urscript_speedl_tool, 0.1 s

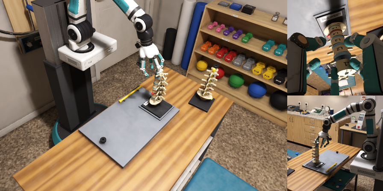R 98 653 903, 26 96 -13, 91 -28 -31, 65, tips 0 -41 147, 39 -13 147, 23 33 147, -24 32 146, -39 -13 146. Base. Camera 921, 6 68 73, 100 -8 0

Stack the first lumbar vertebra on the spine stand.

speedl(in_tool([-0.027, -0.009, 0.016, 0.03, 0.20, -0.66]), a=5)
rq_move(151)
set_thumb([0.000, 0.000, 0.000])
set_index([0.000, 0.000, 0.000])
set_middle([0.008, 0.013, -0.007])
set_ring([0.005, 0.014, -0.004])
set_little([0.000, 0.000, 0.000])
set_base([0.000, 0.000, 0.00])
